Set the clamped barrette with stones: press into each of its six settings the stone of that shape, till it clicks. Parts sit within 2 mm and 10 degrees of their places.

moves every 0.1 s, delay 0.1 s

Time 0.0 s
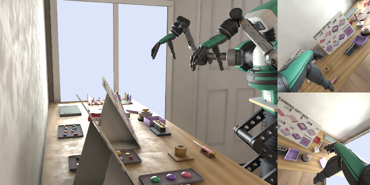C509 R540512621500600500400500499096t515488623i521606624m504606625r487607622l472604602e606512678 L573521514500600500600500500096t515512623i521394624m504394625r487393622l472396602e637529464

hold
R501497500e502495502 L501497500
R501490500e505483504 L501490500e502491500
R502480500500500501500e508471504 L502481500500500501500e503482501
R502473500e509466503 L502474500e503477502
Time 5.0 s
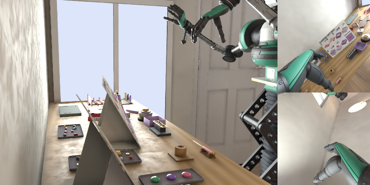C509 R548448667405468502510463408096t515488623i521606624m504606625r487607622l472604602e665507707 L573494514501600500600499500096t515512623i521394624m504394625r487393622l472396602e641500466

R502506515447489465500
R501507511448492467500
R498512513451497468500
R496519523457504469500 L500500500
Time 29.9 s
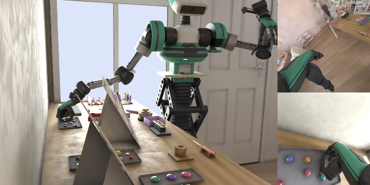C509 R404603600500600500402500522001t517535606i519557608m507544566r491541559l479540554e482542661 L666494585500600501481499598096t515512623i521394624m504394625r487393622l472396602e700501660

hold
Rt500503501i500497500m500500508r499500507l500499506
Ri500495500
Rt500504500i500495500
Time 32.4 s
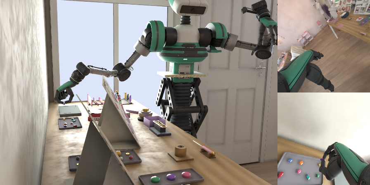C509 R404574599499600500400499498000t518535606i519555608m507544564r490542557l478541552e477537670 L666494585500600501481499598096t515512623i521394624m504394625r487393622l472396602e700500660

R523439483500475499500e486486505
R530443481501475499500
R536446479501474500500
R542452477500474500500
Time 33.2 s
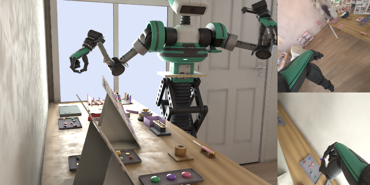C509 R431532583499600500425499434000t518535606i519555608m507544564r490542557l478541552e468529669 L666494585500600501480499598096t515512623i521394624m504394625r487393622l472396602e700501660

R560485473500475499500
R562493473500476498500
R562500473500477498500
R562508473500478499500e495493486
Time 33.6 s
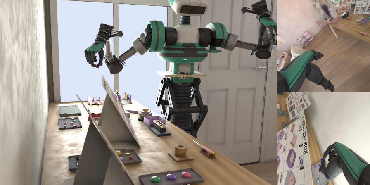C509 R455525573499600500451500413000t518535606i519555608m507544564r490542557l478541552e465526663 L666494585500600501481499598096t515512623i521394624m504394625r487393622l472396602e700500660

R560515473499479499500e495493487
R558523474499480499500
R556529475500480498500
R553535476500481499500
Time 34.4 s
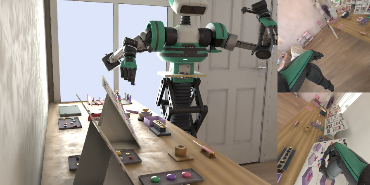C509 R499547553499600501504501400000t518535606i519555608m507544564r490542557l478541552e463521651 L666494585500600501480499598096t515512623i521394624m504394625r487393622l472396602e700501660

R528558485499489499500
R520556488499492499500
R514550492498495499500
R507538496
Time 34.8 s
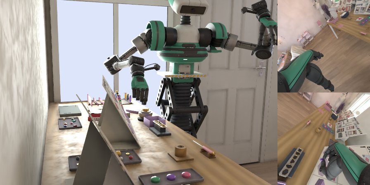C509 R511569547500600502519502402000t517535606i519555608m507545564r490543557l478541552e467526646 L666494585500600501480499598096t515512623i521394624m504394625r487393622l472396602e700501660

R503526498499499500500
R501515499
R501509499t500502499m500500501l501500501
R500504500i500497499m500499502r500499501l501499502
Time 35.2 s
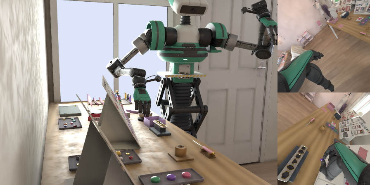C509 R513581546500600501522501402000t517535606i519555608m507545564r490543557l478541552e471530646 L666494585500600501481499598096t515512623i521394624m504394625r487393622l472396602e700501660

Rr500499502
Rm500500502
Rr500500502l500500501
hold
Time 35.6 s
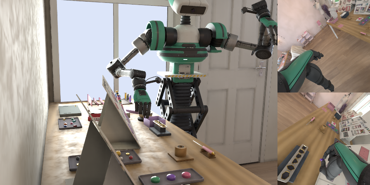C509 R513582546500600500522500402000t517535607i519555608m507544567r490542559l479540554e471531646 L666494585500600501481499598096t515512623i521394624m504394625r487393622l472396602e700501660

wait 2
R502501503
R505503508
R511505518
R516507526
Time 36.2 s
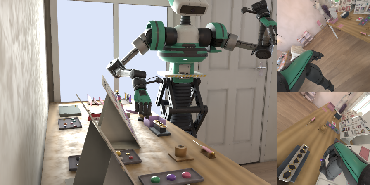C509 R514582547500600500522500402000t517535607i519555608m507544567r490542560l479540554e471531647 L666494585500600501481499598096t515512623i521394624m504394625r487393622l472396602e700501660

R520509531
R520510531
R516508525
R511505517
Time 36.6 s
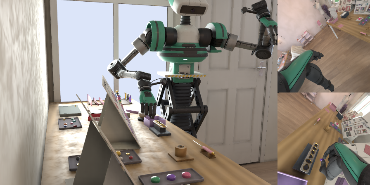C509 R521586558500600500522500402000t517535607i519555608m507544567r490542560l479540554e471533655 L666494585500600501481499598096t515512623i521394624m504394625r487393622l472396602e700501660

R507503510
R504502506
R502501503
hold
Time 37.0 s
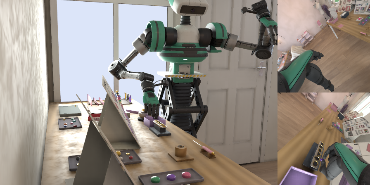C509 R524587563500600500522500402000t517535607i519555608m507544567r490542560l479540554e472534658 L666494585500600501481499598096t515512623i521394624m504394625r487393622l472396602e700501660

R500500501
hold
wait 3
R501501500
R503502500499500499500
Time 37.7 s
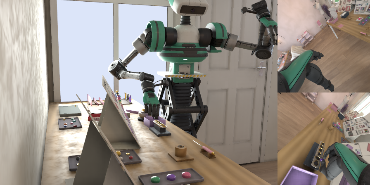C509 R524587564500600500522500402000t517535607i519555608m507544567r490542560l479540554e472534659 L666494585500600501481499598096t515512623i521394624m504394625r487393622l472396602e700501660

R505503499499499499500
R505503499
R505503499499499500500
R505503500
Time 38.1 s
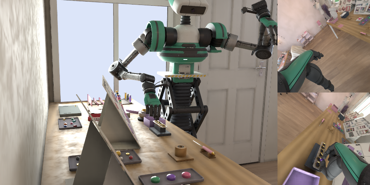C509 R526589563501600499523499403000t517535607i519555608m507544567r490542560l479540554e473535659 L666494585500600501480499598096t515512623i521394624m504394625r487393622l472396602e700501660

R505503500
R504502500
R502502500
R501502500
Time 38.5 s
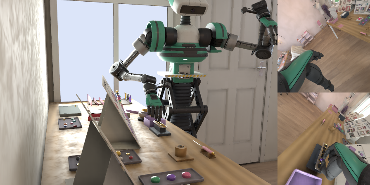C509 R528590563501600499523498403000t517535607i519555608m507544567r490542560l479540554e474536658 L666494585500600501481499598096t515512623i521394624m504394625r487393622l472396602e700501660

R500503500
R500503500
R500503500
R500503500
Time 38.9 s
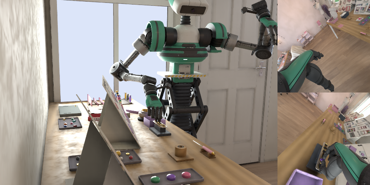C509 R528591563501600499523498403000t517535607i519555608m507544567r490542560l479540554e475536658 L666494585500600501481499598096t515512623i521394624m504394625r487393622l472396602e700501660

R500503500
R500504501
R500504501
R501505501t501503499
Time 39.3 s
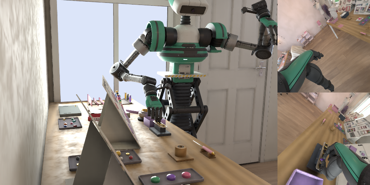C509 R528592563501600498523498403000t517535606i519555608m507544567r490542560l479540554e475536659 L666494585500600501481499598096t515512623i521394624m504394625r487393622l472396602e700501660

Ri500497498r500500499
R500505501
R500500500t502504499m500500499r500500498l500500499
Ri501496499m500500498l500501498
Rr499501498
hold
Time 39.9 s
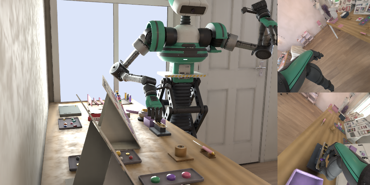C509 R528592563501600499523498403000t517535606i519555607m507544566r490542559l478541553e475536658 L666494585500600501480499598096t515512623i521394624m504394625r487393622l472396602e700501660

hold
hold
R501501501501500500500t500503499i500498499
R501500501t500501500i500499500
R501500501501500501500t500499500i500501500
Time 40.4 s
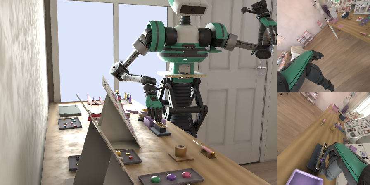C509 R528592563501600499523499403000t517535607i519555608m507544565r490543558l478541552e475536658 L666494585500600501480499598096t515512623i521394624m504394625r487393622l472396602e700501660

R501498500t500498500i500502500
R500493500t501497501i500503500
R499486500t501496500i500503500m500500501
R497474499t500498500i499505500m500499504r500498503l501498503
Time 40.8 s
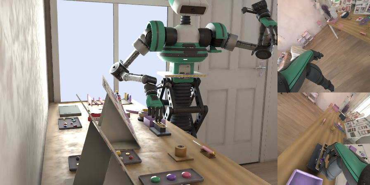C509 R528590563500600500523500403003t518532607i519557608m507544565r490543558l478541552e475536658 L666494585500600501480499598096t515512623i521394624m504394625r487393622l472396602e700501660

R494463499m500500506r500499503l500499503
R488450498t500499500i499505500m500500506
R481443498m499500505r500500502l500500502
R474441498
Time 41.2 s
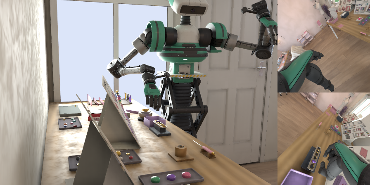C509 R525574563500600499523499403008t518530607i518563608m507544572r490541561l478540555e470532657 L666494585500600501481499598096t515512623i521394624m504394625r487393622l472396602e700501660

R469443498r500500502l500500502
R463446499r500500502
R459448499501500500500r500500502l501500502
R454452500r500500502
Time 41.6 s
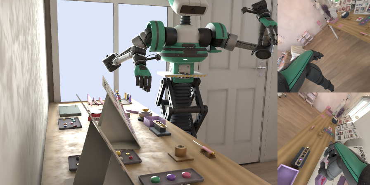C509 R511551562500600499523499403009t518530607i518564608m506544574r490541563l478540557e463523657 L666494585500600501481499598096t515512623i521394624m504394625r487393622l472396602e700501660

R450456500
R446461501501501500500r500499501l500499501
R443466502r500499501
R440472503
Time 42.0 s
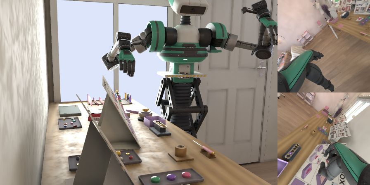C509 R491534563500600500522500403009t518530607i518564608m506544574r490541565l478539559e461520659 L666494585500600501481499598096t515512623i521394624m504394625r487393622l472396602e700501660

R438477505500501500500
R436484506
R435492507500501501500
R435502508501502501500
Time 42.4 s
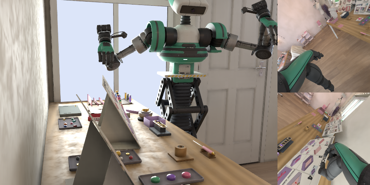C509 R466526565501600500522499402009t518530607i518564608m506544574r490540566l478539559e461520660 L666494585500600501481499598096t515512623i521394624m504394625r487393622l472396602e700501660

R437512510
R440523511500502500500
R444532511500502501500e501502507
R451541511500502501500
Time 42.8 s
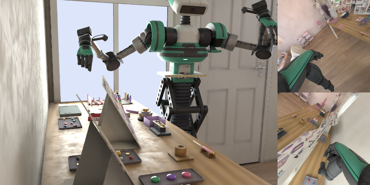C509 R442532569501600500519499402009t518530607i518564608m506544574r490540566l478539559e462520661 L666494585500600501481499598096t515512623i521394624m504394625r487393622l472396602e700501660

R458548511500502501500
R466555510500503501500
R472559509500503501500
R479562508500503501500
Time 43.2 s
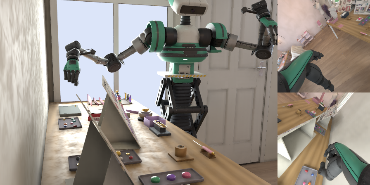C509 R426552573501600500516500401009t518530607i518564608m506544574r490540566l478539559e463523663 L666494585500600501481499598096t515512623i521394624m504394625r487393622l472396602e700501660

R484564507500503501500
R489565507500503501500
R493565506500503501500
R497560505
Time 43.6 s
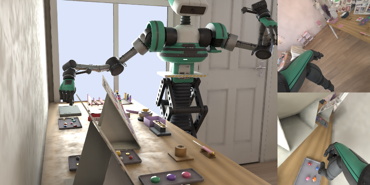C509 R419577576501600500513500401009t518530607i518564608m506544574r490540566l478539559e467528662 L666494585500600501481499598096t515512623i521394624m504394625r487393622l472396602e700501660

R500551503500502501500
R501537501500502501500
R501525501
R501513501
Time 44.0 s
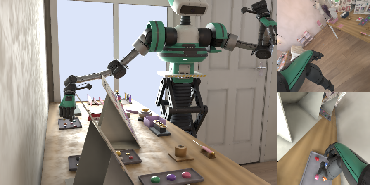C509 R419596577500600500510500401009t518530607i518564608m506544574r490540566l478539559e471533659 L666494585500600501481499598096t515512623i521394624m504394625r487393622l472396602e700501660

R501508501499501500500
hold
R500502500
hold
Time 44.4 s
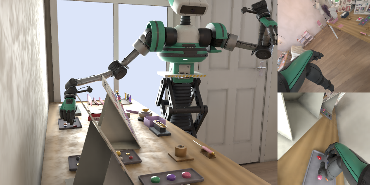C509 R419599577501600500509500400009t518530607i518564608m506544574r490540566l478539559e472534658 L666494585500600501481499598096t515512623i521394624m504394625r487393622l472396602e700501660

hold
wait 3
R505502498t500501500i500499500
R509504497499500500500
R508506498
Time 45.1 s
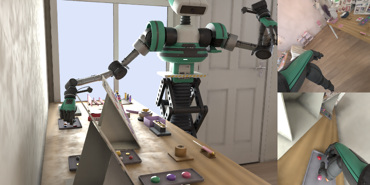C509 R420599577500600500509500400009t518530607i518564608m506544574r490540566l478539559e472534658 L666494585500600501481499598096t515512623i521394624m504394625r487393622l472396602e700501660

R503505500
R501504501
R500502502
R500500504
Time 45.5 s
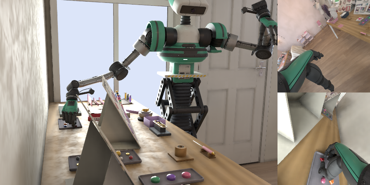C509 R422601576500600499509499400008t518531607i518564608m506544574r490540566l478539559e473535658 L666494585500600501481499598096t515512623i521394624m504394625r487393622l472396602e700501660

R499500506
R499499507
R499500507
R500500506
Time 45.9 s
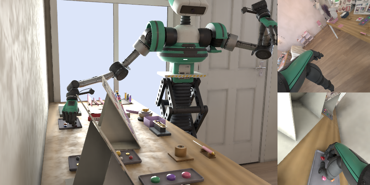C509 R422601578500600499509499400008t518531607i518564608m506544574r490540566l478539559e474535660 L666494585500600501481499598096t515512623i521394624m504394625r487393622l472396602e700501660

R500499505
R500496502
R500493499500501500500
R499493499500507500500
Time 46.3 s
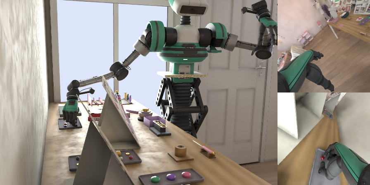C509 R422601580500600499509499400008t518531607i518564608m506544574r490540566l478539559e474536662 L666494585500600501481499598096t515512623i521394624m504394625r487393622l472396602e700501660

R498496501500512500500
R497498503500515500500
R497498502500516500500
R497498502500516500500e505503511
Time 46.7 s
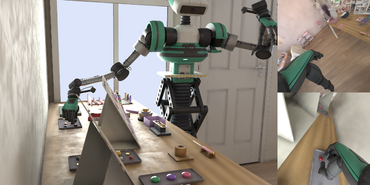C509 R421599580500600499495499400008t518531607i518564608m506544574r490540566l478539559e475537665 L666494585500600501481499598096t515512623i521394624m504394625r487393622l472396602e700501660

R497498502500516500500
R498498503500516500500
R498498503500515500500t500499500i500501500
R498498502500509501500
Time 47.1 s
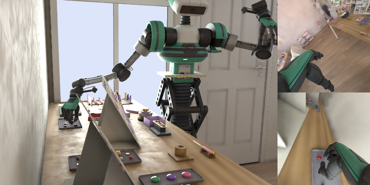C509 R420598581501600499473499404008t518531607i518564608m506544574r490540566l478539559e477538669 L666494585500600501480499598096t515512623i521394624m504394625r487393622l472396602e700501660

hold
R500500500500500500500
R500500500
hold
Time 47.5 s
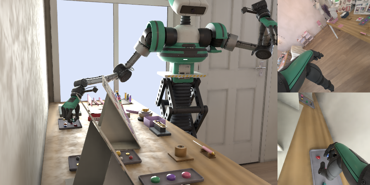C509 R419598582500600499465499406009t518530607i518564608m506544574r490540566l478539559e479539670 L666494585500600501481499598096t515512623i521394624m504394625r487393622l472396602e700501660

hold
R504502497
R507504493500499500500
R508506492
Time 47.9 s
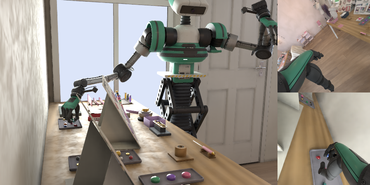C509 R420598581500600499465499406009t518530607i518564608m506544574r490540566l478539559e479539669 L666494585500600501481499598096t515512623i521394624m504394625r487393622l472396602e700501660

R505506495500499500500
R503507498
R501507499
hold
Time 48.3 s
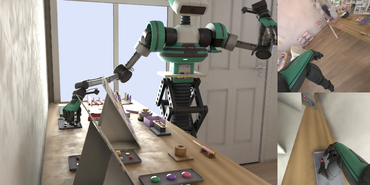C509 R422601579500600499467499406009t518530607i518564608m506544574r490540566l478539559e479540668 L666494585500600501481499598096t515512623i521394624m504394625r487393622l472396602e700501660

R500503500
hold
hold
hold
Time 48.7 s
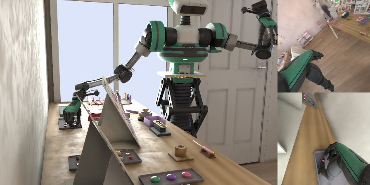C509 R422602579500600499467499406009t518530607i518564608m506544574r490540566l478539559e480540667 L666494585500600501481499598096t515512623i521394624m504394625r487393622l472396602e700501660

Rt500505500i500495500
hold
Ri501495500
Ri501494500
Rt500501500
